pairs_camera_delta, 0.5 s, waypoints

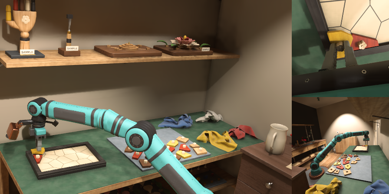R -555 261 1749, -10 95 30, 51 31 -80, 17. Camera 896, 10 -95 -30

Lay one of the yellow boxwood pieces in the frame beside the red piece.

position x=+2 y=-1 z=+2 rotation rx=+0.0 ry=+0.1 rz=+0.0 grip=-17
